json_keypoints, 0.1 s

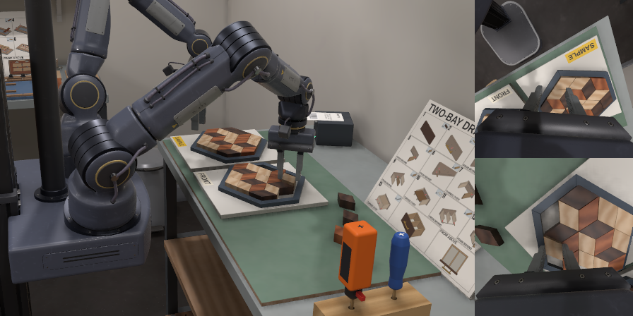R 540 -25 61, 0 0 -100, -86 51 0, 33. L 383 268 114, -1 0 -100, 56 83 0, 46. Base. Camera -65 -1374 707, 30 87 -38, 95 -32 3
{"right": {"points": [539.6, -24.6, 180.9, 562.5, -38.3, 60.9, 516.6, -11.2, 60.8]}, "left": {"points": [383.4, 267.6, 233.7, 401.3, 295.1, 113.6, 364.4, 240.0, 113.8]}, "base": [0.0, 0.0, 0.000]}

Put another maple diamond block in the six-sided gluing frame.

{"right": {"points": [538.4, -23.7, 178.7, 559.1, -36.0, 58.7, 517.7, -11.6, 58.7]}, "left": {"points": [383.5, 267.8, 233.6, 401.3, 295.2, 113.5, 364.4, 240.2, 113.7]}, "base": [-0.1, 0.0, 0.000]}
